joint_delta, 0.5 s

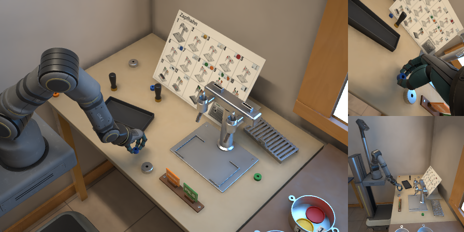R joints 58 37 22 137 -28 -23 -13, 374 -137 46, 0 -1 -100, 100 -3 0, 16, tips 12 25 104, 21 52 106, 5 54 105. Torso joints 577. Base. Camera -179 -879 1198, 48 48 -73, 72 -70 1

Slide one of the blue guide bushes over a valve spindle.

R352319461400682730578485t500505499i499497499m500498500 B500500500
